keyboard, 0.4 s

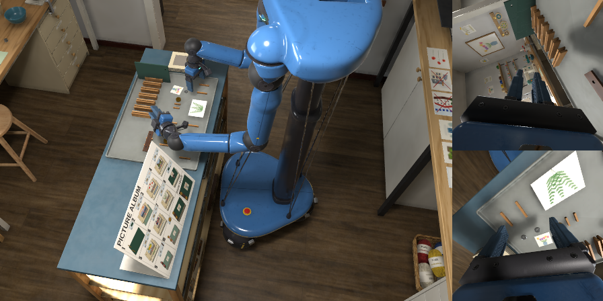R -134 1425 1300, 0 100 0, -54 0 -84, 86. L -308 1374 1085, -53 18 83, -32 86 -39, 22. Base. Camera 1510, 0 84 54, 100 -1 0

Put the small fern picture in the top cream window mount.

R> d1 f4 s46 e29
